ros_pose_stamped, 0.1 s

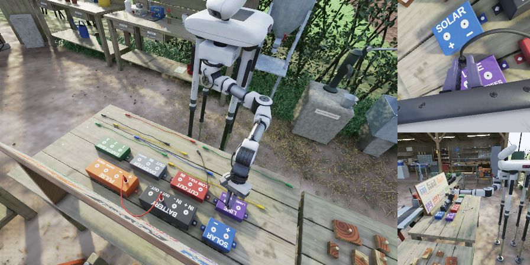R 842 354 132, 46 6 -89, -28 -94 -21, 11. Base. Camera 1208 311 854, -67 -24 -71, -42 90 9
pose: {position: {x: 0.8417, y: 0.3537, z: 0.1317}, orientation: {x: -0.957, y: 0.163, z: -0.229, w: 0.070}}
gripper: {position: 0.0112}
base: {forward: 0.0000, left: 0.0000, turn_left: 0.000}

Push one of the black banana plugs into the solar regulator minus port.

pose: {position: {x: 0.8890, y: 0.3359, z: 0.1193}, orientation: {x: -0.949, y: 0.069, z: -0.306, w: 0.030}}
gripper: {position: 0.0000}
base: {forward: 0.0000, left: 0.0001, turn_left: 0.000}
